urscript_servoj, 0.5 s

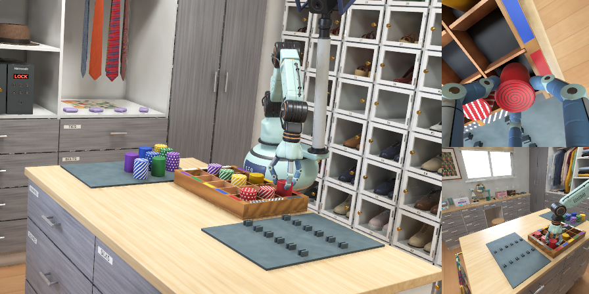R joints -55 43 79 -7 54 -61, 337 486 92, 1 -1 -100, -49 87 -1, 47, tips 0 -31 146, 26 15 146, -28 16 146. Torso joints 299. Base. Camera 1680 1922 601, -58 -79 -20, -81 57 10
servoj([-0.9566, 0.7551, 1.3794, -0.1232, 0.9463, -1.0604])
rq_move(171)
set_thumb([0.000, -0.031, 0.146])
set_index([0.026, 0.015, 0.146])
set_middle([-0.028, 0.016, 0.146])
set_torso([0.299])
set_base([0.000, 0.000, 0.0000])

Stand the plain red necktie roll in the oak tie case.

servoj([-0.9530, 0.7822, 1.3896, -0.1278, 0.9057, -1.0574])
rq_move(167)
set_thumb([0.000, -0.034, 0.146])
set_index([0.029, 0.016, 0.146])
set_middle([-0.030, 0.017, 0.146])
